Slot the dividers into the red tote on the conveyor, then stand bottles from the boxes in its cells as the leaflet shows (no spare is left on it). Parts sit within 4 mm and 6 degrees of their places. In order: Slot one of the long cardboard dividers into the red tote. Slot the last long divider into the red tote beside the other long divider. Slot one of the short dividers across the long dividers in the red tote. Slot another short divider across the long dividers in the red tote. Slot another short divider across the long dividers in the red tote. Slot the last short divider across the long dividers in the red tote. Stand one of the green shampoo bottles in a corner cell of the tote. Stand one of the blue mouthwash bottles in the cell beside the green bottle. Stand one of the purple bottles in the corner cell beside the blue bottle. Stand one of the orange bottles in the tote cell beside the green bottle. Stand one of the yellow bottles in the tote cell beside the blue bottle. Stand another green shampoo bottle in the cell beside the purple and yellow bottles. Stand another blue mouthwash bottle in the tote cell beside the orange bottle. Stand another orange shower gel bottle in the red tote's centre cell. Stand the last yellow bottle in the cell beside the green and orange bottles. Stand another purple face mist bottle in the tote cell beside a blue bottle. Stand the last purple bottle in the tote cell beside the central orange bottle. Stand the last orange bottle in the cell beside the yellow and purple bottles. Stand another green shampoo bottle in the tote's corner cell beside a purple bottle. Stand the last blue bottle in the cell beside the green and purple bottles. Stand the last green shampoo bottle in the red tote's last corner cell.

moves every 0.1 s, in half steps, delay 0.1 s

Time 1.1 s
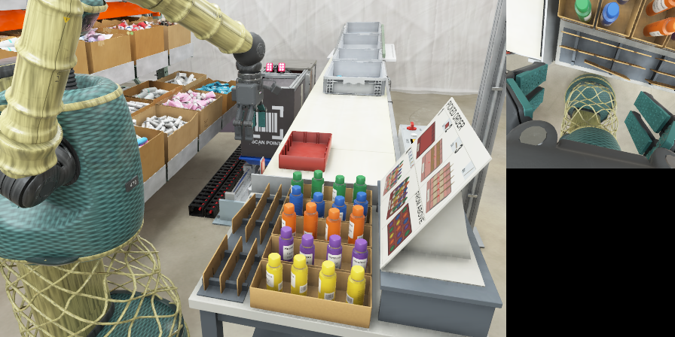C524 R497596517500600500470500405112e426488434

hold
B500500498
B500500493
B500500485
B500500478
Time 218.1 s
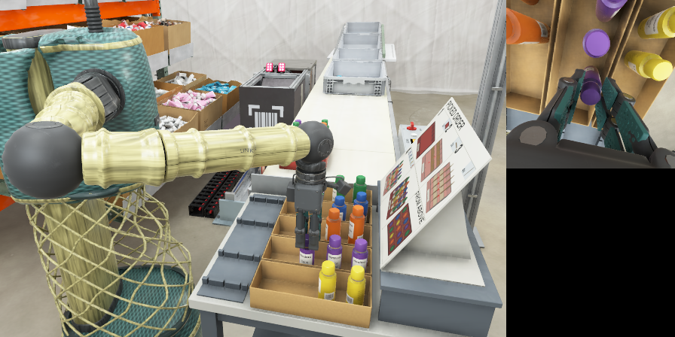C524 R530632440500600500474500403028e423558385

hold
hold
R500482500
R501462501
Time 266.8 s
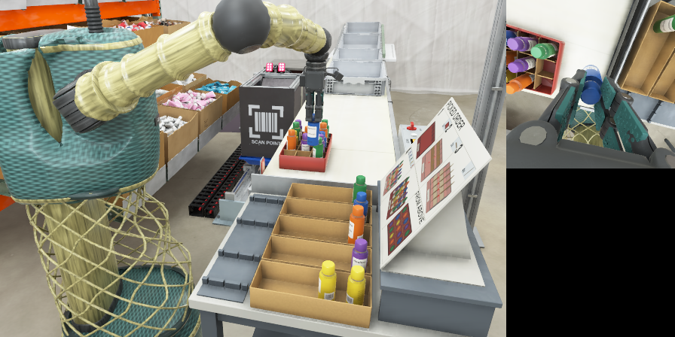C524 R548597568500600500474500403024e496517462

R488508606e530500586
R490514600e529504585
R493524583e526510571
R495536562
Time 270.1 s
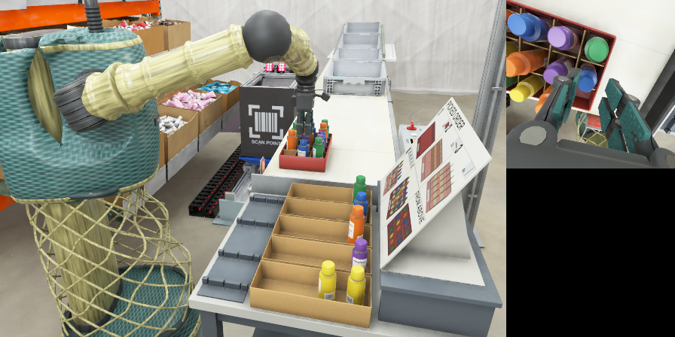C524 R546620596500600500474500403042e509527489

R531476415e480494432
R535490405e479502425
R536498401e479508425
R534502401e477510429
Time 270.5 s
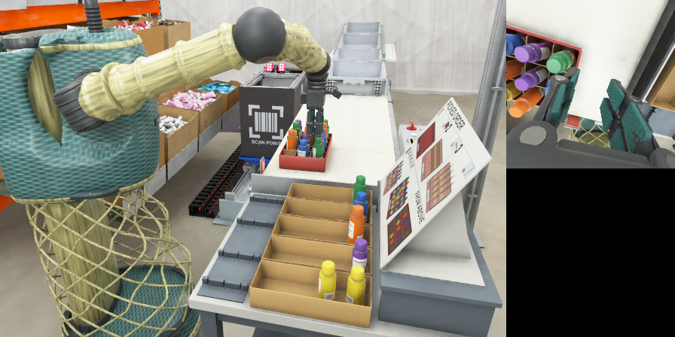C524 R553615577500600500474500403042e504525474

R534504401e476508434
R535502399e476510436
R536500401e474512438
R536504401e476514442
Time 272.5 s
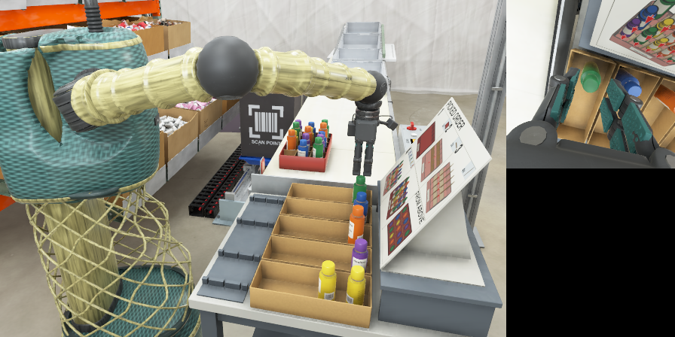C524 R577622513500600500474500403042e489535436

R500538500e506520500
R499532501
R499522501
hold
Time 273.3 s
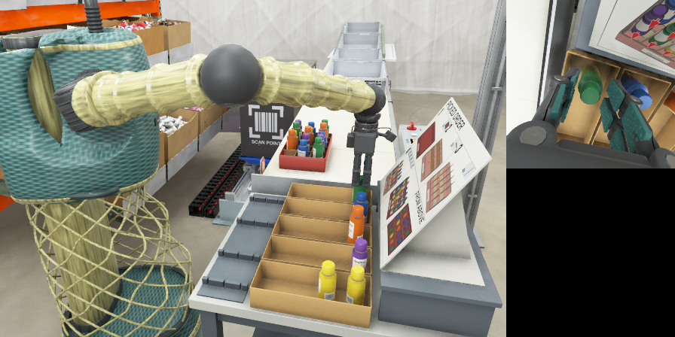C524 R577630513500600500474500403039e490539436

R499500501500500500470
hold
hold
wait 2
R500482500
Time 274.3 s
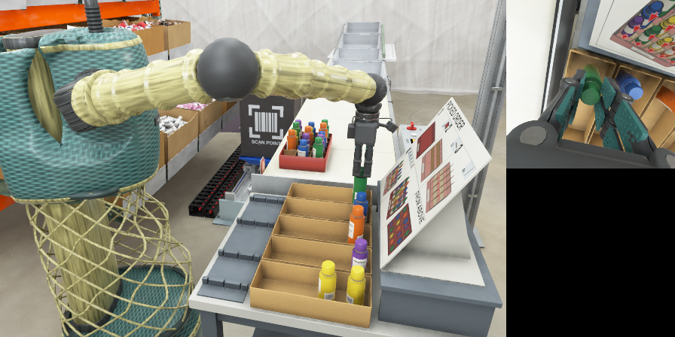C524 R577623513500600500474500403024e489536436

R490434521e493468507
R479446544e499468516
R469450568e506472523
R461458585e510472530
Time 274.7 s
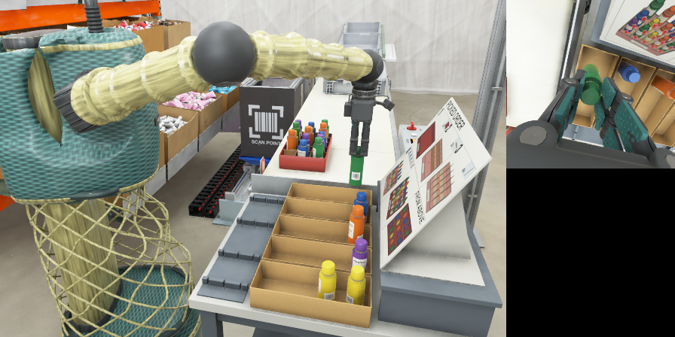C524 R574607519500600500474500403024e487529437

R456466592e513470535
R454474595e514472540
R452478596e517476542
R452484596e517478545
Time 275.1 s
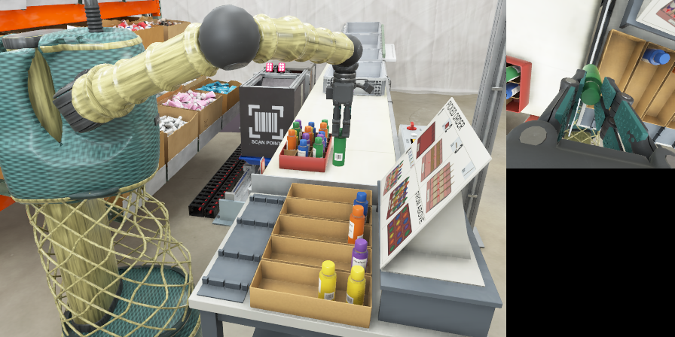C524 R565601536500600500474500403024e490523445

R454486598e519478549
R454486598e520480554
R454486598e520480557
R452488596e520480559
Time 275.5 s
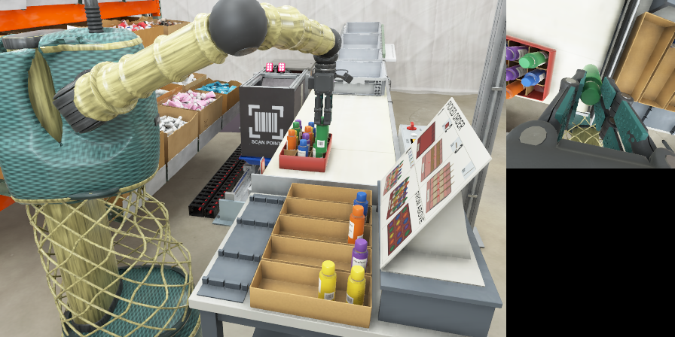C524 R553597559500600500474500403024e494518456

R452488596e519480561
R454488598e517480565
R454490598e516480569
R452492596e516484569
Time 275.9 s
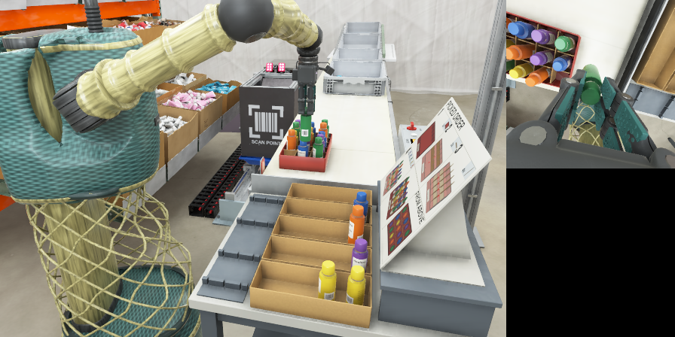C524 R544595578500600500474500403024e497513470

R452498594e516488569
R461518579e517500562
R472538562e519512552
R482556538e519522535
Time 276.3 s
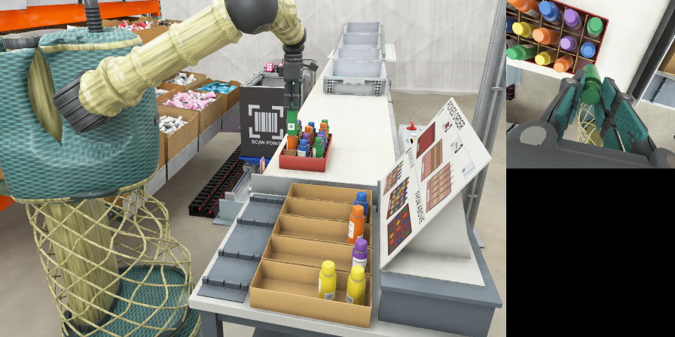C524 R533597599500600499474500403024e501511485

R492562517e516524518
R496556504e513524507
R499544501e510520504
R500530500e507514504
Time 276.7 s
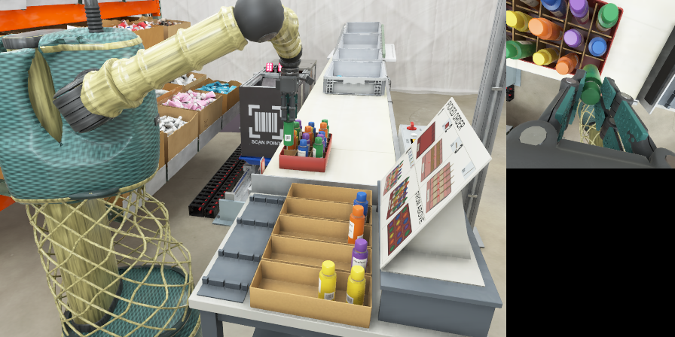C524 R531609602500600500474500403024e504516490

R500518500
R500508500
hold
hold
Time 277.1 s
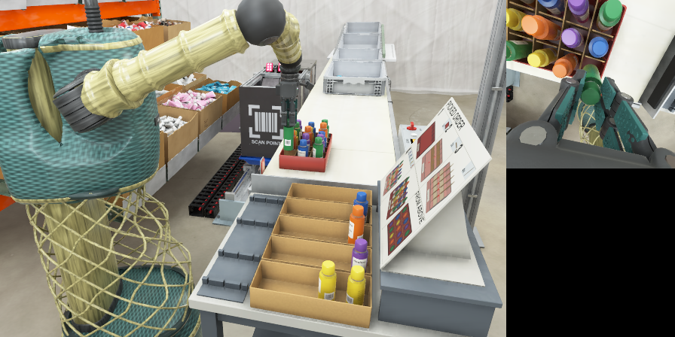C524 R531613603500600500474500403024e505518491

R499512499
R500528497
R501548499e511526503
R500558500e514532506
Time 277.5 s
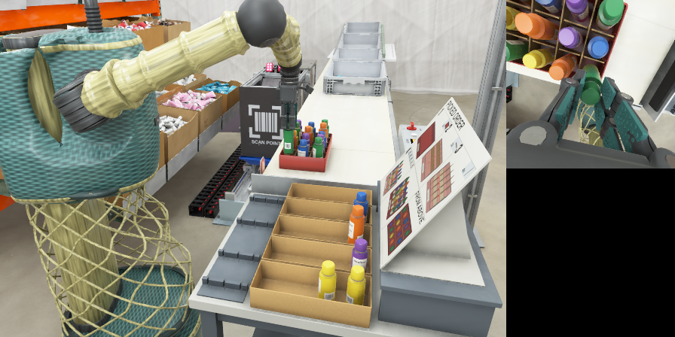C524 R531617602500600500474500403024e506519492

R500556500e513528507
R500544500e510522507
R500524500
R500514500500500500512
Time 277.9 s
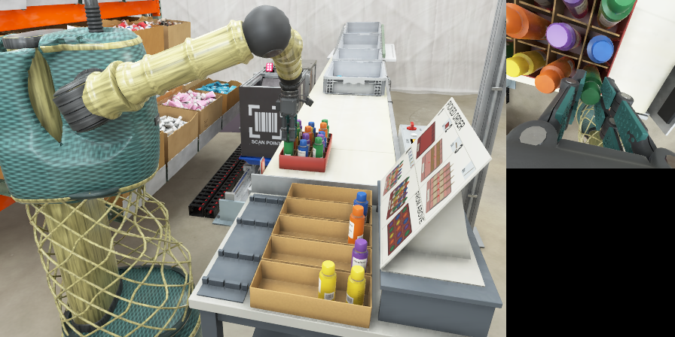C524 R531628602500600500474500403024e508525493

hold
hold
hold
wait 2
R500486500
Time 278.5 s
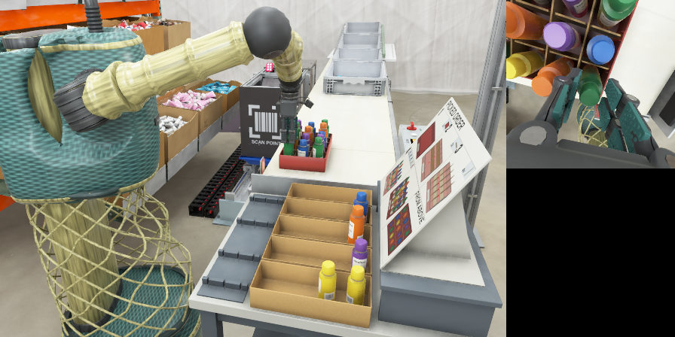C524 R531629602500600500474500403037e509526493

R500468500
R497442500e487472490
R496424501500500500540e484468487
R487414504500500500540e480458489
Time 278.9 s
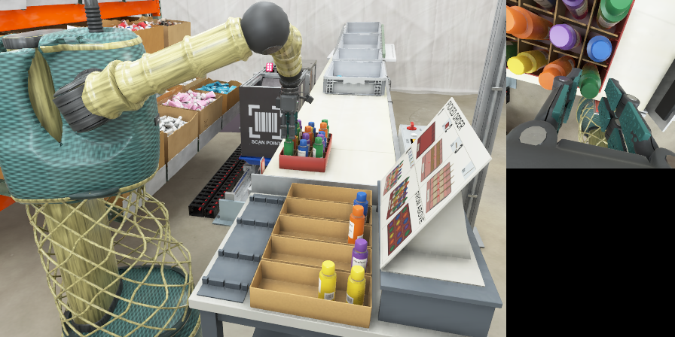C524 R531623602500600500474500403037e507522492

R472418509500500500540e480456494
R446430517500500500540e480456500
R428450521500500500537e482460507
R422464524e483466514
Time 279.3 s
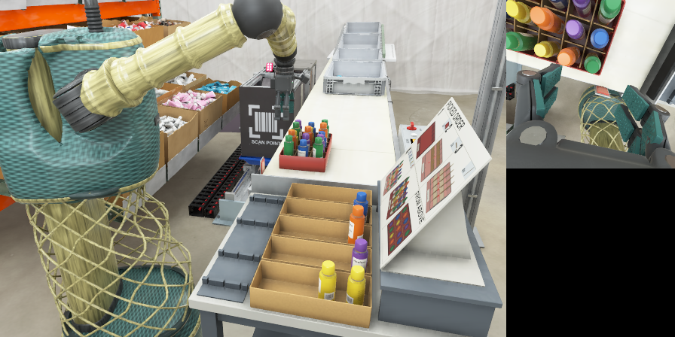C524 R525606604500600500474500403091e503513491

R427474523e486470517
R441482517e492480514
R460488511
R480496506
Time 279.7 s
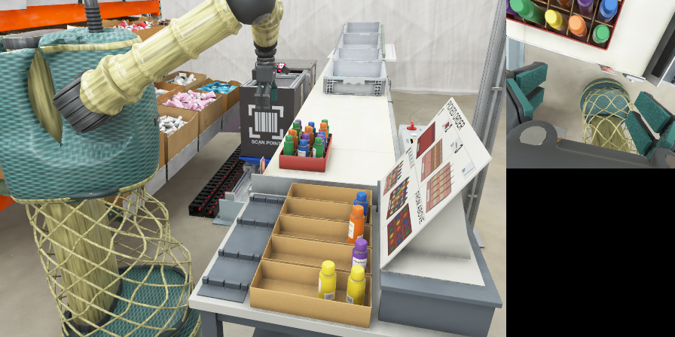C524 R511600608501600500474500403112e500506493

hold
hold
hold
hold
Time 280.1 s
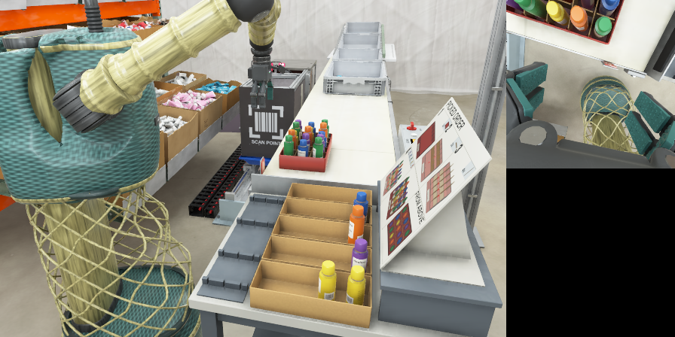C524 R507599609500600500474500403112e499505494

hold
hold
hold
hold
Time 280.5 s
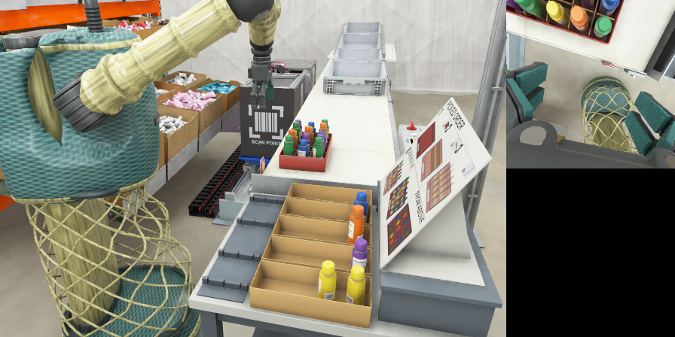C524 R507599609500600500474500403112e499505494

hold
hold
hold
hold
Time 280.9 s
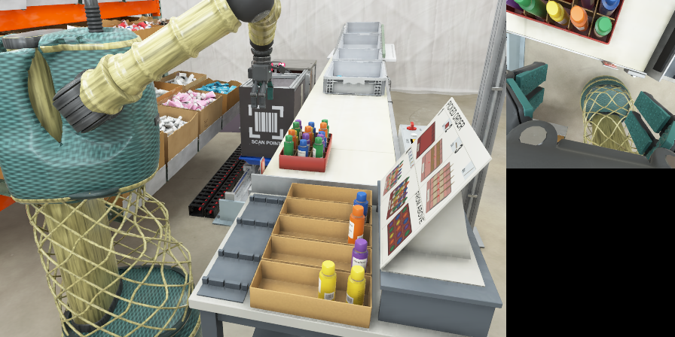C524 R507599609500600500474500403112e499505494

done
